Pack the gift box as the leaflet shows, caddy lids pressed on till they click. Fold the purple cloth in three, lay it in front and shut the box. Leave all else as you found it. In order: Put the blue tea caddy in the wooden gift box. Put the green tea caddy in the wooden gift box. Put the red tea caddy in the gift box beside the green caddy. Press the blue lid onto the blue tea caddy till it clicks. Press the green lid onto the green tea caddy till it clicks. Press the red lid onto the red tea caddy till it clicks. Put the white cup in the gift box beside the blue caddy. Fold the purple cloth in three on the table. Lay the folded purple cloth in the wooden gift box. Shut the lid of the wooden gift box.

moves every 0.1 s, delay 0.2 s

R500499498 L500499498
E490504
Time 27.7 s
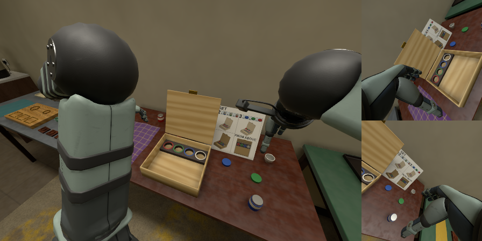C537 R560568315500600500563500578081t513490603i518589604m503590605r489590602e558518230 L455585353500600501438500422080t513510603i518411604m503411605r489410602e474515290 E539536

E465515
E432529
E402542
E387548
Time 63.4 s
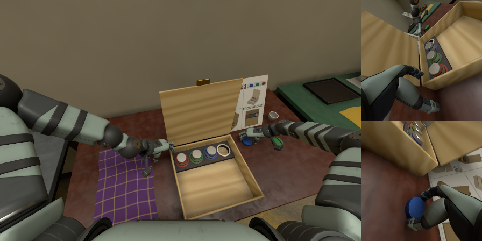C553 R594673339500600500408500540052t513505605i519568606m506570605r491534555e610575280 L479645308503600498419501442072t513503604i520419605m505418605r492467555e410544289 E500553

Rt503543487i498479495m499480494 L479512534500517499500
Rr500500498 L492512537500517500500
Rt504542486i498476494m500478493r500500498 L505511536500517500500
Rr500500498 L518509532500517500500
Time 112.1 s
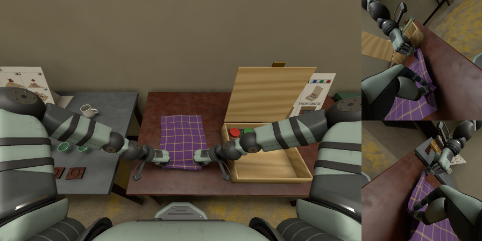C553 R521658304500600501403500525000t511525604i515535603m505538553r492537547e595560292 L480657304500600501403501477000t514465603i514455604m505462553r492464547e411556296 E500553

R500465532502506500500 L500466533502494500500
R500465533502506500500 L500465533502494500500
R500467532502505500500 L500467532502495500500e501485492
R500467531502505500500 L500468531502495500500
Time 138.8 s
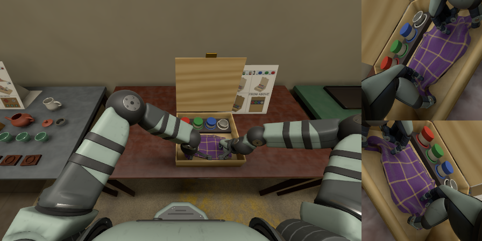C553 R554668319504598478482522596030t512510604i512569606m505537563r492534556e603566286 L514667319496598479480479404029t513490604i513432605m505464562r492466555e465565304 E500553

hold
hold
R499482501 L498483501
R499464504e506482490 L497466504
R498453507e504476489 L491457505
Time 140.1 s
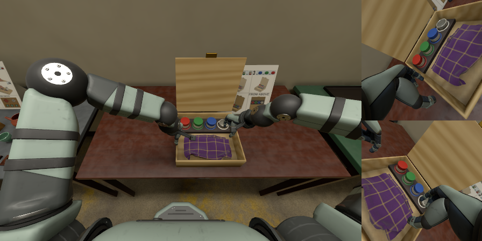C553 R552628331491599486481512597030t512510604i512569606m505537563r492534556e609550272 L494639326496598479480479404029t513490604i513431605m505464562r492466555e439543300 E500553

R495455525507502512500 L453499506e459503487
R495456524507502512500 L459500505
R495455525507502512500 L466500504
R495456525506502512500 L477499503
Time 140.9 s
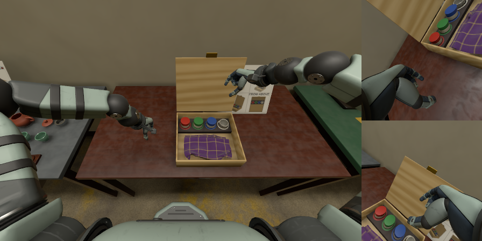C553 R548589355455589506487487598030t512510604i512569606m505537563r492534556e610546268 L462638332496598479480478404029t513490604i513431605m505464562r492466555e411544290 E500553

R493464532506502512500
R493470536507502514500
R493480539508502514500
R493492543508503514500
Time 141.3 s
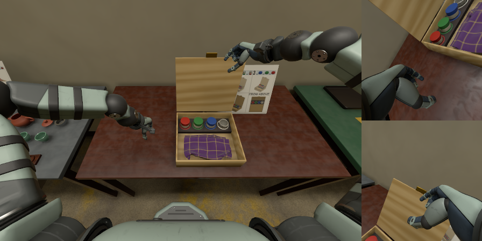C553 R545573367443581513491478597030t512510604i512569606m505537563r492534556e605543274 L461638332496598479480478404029t513490604i513431605m505464562r492466555e410544290 E500553

R493501544508503513500e482525532
R494508540506502510500
R495511533504501507500
R497510523502501504500 L499499498500501500500
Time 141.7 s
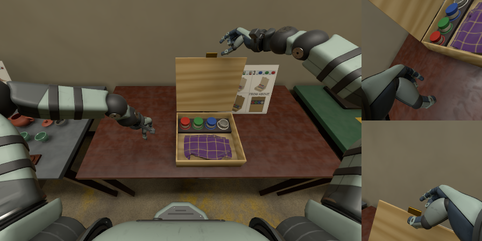C553 R541566388427564525501465594030t512510604i512569606m505537563r492534556e598550285 L461638332496598479480478404029t513490604i513431605m505464562r492466555e410544290 E500553

R498508513
R499503505
R500500500
hold
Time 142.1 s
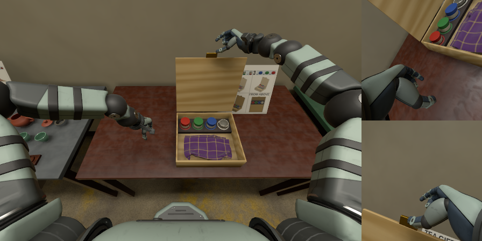C553 R540571400423558527505463593030t512510604i512569606m505537563r492534556e591556293 L461638331495598479480478405029t513490604i513431605m505464562r492466555e410544289 E500553

hold
hold
hold
R496505496t500505500i500497500
R493512495t500506500i500495500
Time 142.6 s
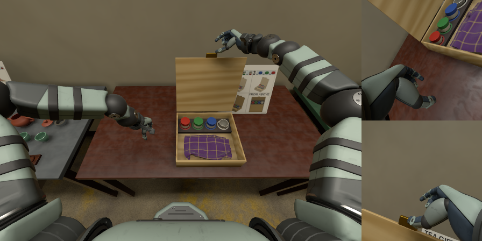C553 R540571401424558528505462593030t512510604i512569606m505537563r492534556e590557294 L461638332495598479480478405029t513490604i513431605m505464562r492466555e410544290 E500553

R491515495
R492513495t500504500i500495500
R494511495t500504500i500494500
R495508496t500504500i500494500
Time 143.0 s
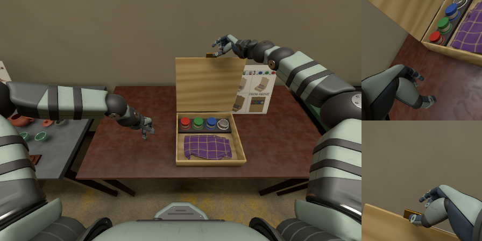C553 R537576399424558528505462593022t512515604i512564606m505537563r492534556e591558294 L461638332495598479480478405029t513490604i513431605m505464562r492466555e410544290 E500553

R497503497t500504500i500494500
Rt500504500i500494500
Rt500504500i500494500
Rt500504500i500493500
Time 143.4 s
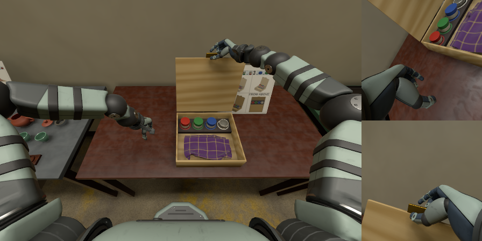C553 R536579399424558528505462592014t512520604i513557606m505537562r492534556e592560293 L461638332495598479480478405029t513490604i513431605m505464562r492466555e410544290 E500553

Rt500504500i501493500
Rt500504500i501493500
Rt500505500i500498499
Rt500505500
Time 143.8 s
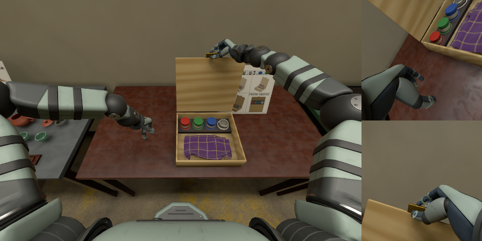C553 R536579399424558528505462593006t513525605i513550606m505537562r492534556e592560293 L461638332495598479480478405029t513490604i513431605m505464562r492466555e410544290 E500553

Rt500505500
Rt500505500
Rt500503499i501494499
Rt501507497i502490497m500500498r500500498
R499499496501500500500t501510496i502486495m500500497
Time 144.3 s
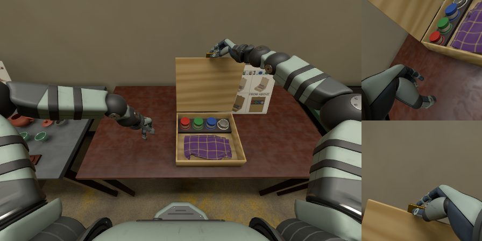C553 R536579399424558528505462593001t513530605i513550606m505537562r492534556e592560294 L461638332495598479480478405029t513490604i513431605m505464562r492466555e410544290 E500553

R500497481504498501500t501508497i502489496r500500497
R500494464508496502500t500506498i502492497m500500497
R500495452511495502500t500507498i502490497r500500498
R500497448512495503500t499508497i501490496m500500497r500500498
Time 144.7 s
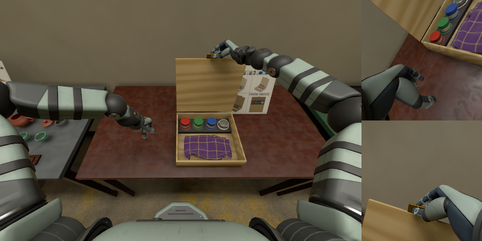C553 R536578393423556529504459591000t514531604i513548605m505537559r492534553e595560291 L461638331496598479480478405029t513490604i513431605m505464562r492466555e410544289 E500553

R500501447511495503500t499509497i501489496r500500498e531515469
R500504448510495502500m500500497r500500498e528517468
R500508448510495501500r500500498
R500512449510496501500m500500498r500501498
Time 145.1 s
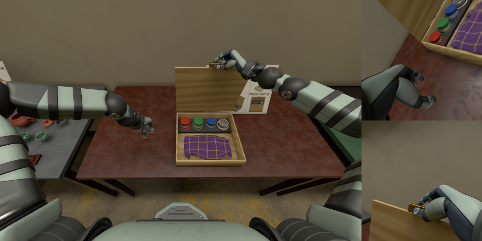C553 R535577372419548532499444583000t514531604i513547605m505537556r492534551e610563278 L461638332495598479480478405029t513490604i513431605m505464562r492466555e410544290 E500553

R500516449509497501500
R500519451508497501500m500501498r500501498
R499522453507497501500
R499526454507497501500
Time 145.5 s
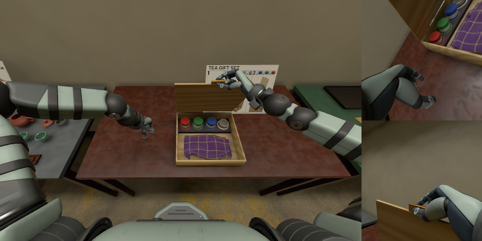C553 R535582350416542534496433574000t514531604i514546605m505537554r492535548e620570263 L461638332495598479480478405029t513490604i513431605m505464562r492466555e410544290 E500553

R500530457507498500500
R500533459506499499500
R499536461505500499500
R499538464505500499500
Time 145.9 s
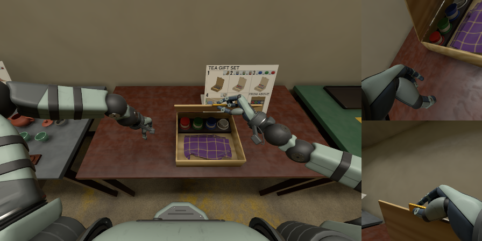C553 R535594330415538536495426567000t513531604i514546605m505538553r492535547e624577252 L461638332495598479480478405029t513490604i513431605m505464562r492466555e410544290 E500553

R499542467504500499500
R499544470504501498500t501510496i501492497r500501500
R499546473503502498500
R499548476503502498500e492523519
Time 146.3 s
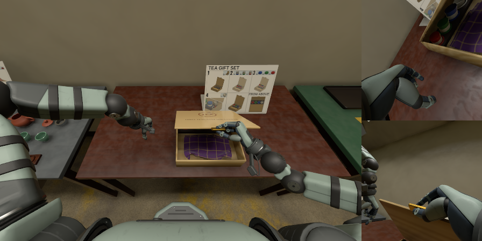C553 R535610315415536539495421562000t512530604i514545604m505538553r492535547e625582248 L461638332495598479480478405029t513490604i513431605m505464562r492466555e410544291 E500553

R499550479503502497500
R499550482502503497500i501494498
R499544487501503498500
R498538491501503498500e488530506
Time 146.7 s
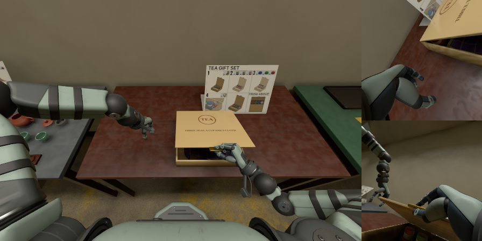C553 R535630305418537544494419559000t512529604i514544604m505538553r492536547e622591254 L461638332495598479480478405029t513490604i513431605m505464562r492466555e410544291 E500553

R499528495501503498500e492524496
R499520497500502498500e495516495
R499514498e497510496
R499510499500501499500t504512496i501496498e498508497
